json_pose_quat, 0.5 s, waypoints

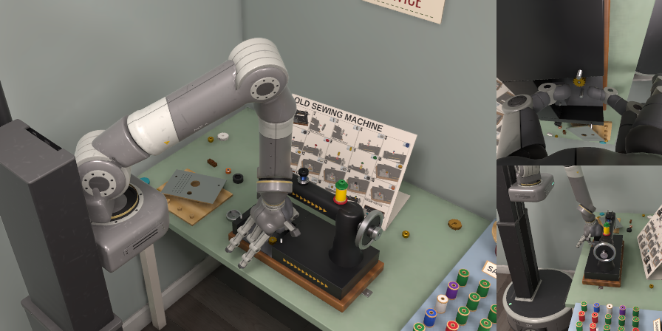R 476 -118 65, 19 19 -96, -96 23 -15, 27, tips 0 -26 158, 30 124 157, 0 24 160, -30 125 157. Base. Camera -494 -939 1321, 57 54 -62, 67 -74 -2
{"arm": {"position": [0.476, -0.118, 0.065], "rotation": [0.136, -0.619, 0.773, 0.015], "gripper": 0.027, "thumb": [0.000, -0.026, 0.158], "index": [0.030, 0.124, 0.157], "middle": [0.000, 0.024, 0.160], "ring": [-0.030, 0.125, 0.157]}, "base": [0.000, 0.000, 0.000]}

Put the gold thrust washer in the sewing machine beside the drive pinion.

{"arm": {"position": [0.412, -0.051, 0.094], "rotation": [0.165, -0.676, 0.717, 0.049], "gripper": 0.029, "thumb": [0.000, -0.027, 0.158], "middle": [0.000, 0.025, 0.160], "ring": [-0.030, 0.124, 0.158]}}
